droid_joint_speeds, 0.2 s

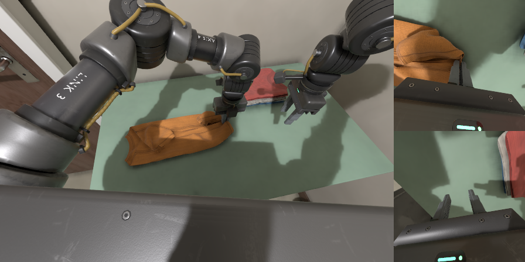R joints 123 40 -121 127 -69 15 -98, 435 -281 132, 0 0 -100, 100 0 0, 43. L joints 99 -16 -111 76 -69 14 16, 480 -95 24, 0 0 -100, 22 -98 0, 4. Torso joints 629. Base. Camera 118 3 529, 51 3 -86, 5 -100 0

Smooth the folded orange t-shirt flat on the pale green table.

[0.00, 0.00, 0.00, 0.00, 0.00, 0.00, 0.00, 0.61, -0.03, -0.03, 0.04, 0.07, -0.02, -0.06, 0.15, 0.94, 0.000, 0.000, 0.000, 0.00]
